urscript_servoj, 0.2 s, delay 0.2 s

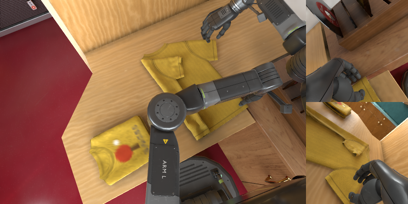R joints 101 24 -91 28 128 -87 -84, 659 -232 873, 0 0 -100, 4 100 0, 31, tips 15 24 125, 21 69 125, 4 70 125, -13 70 122, -27 72 109. L joints 102 -18 -93 74 88 -69 15, 367 -243 829, -6 31 -95, -20 93 31, 27, tips 15 -26 124, 21 -68 125, 4 -68 125, -12 -68 121, -28 -70 109. Torso joints 182. Base. Camera 245 159 1532, 33 -8 -94, -33 -94 -3
servoj([1.7694, 0.4171, -1.5946, 0.4902, 2.2353, -1.5183, -1.4629]) # right
rq_move(174) # right
set_thumb([0.015, 0.024, 0.125]) # right
set_index([0.021, 0.069, 0.125]) # right
set_middle([0.004, 0.070, 0.125]) # right
set_ring([-0.013, 0.070, 0.122]) # right
set_little([-0.027, 0.072, 0.109]) # right
servoj([1.7731, -0.3147, -1.6247, 1.2979, 1.5317, -1.1988, 0.2683]) # left
rq_move(183) # left
set_thumb([0.015, -0.026, 0.124]) # left
set_index([0.021, -0.068, 0.125]) # left
set_middle([0.004, -0.068, 0.125]) # left
set_ring([-0.012, -0.068, 0.121]) # left
set_little([-0.028, -0.070, 0.109]) # left
set_torso([0.182])
set_base([0.000, 0.000, 0.0000])

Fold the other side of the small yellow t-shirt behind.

servoj([1.7691, 0.4164, -1.5945, 0.4886, 2.2354, -1.5187, -1.4636]) # right
rq_move(173) # right
set_thumb([0.015, 0.025, 0.124]) # right
set_index([0.021, 0.070, 0.125]) # right
servoj([1.7159, -0.3121, -1.6000, 1.3000, 1.4668, -1.2241, 0.2729]) # left
rq_move(182) # left
set_middle([0.005, -0.068, 0.125]) # left
set_ring([-0.013, -0.068, 0.122]) # left
set_base([0.000, 0.000, -0.0002])
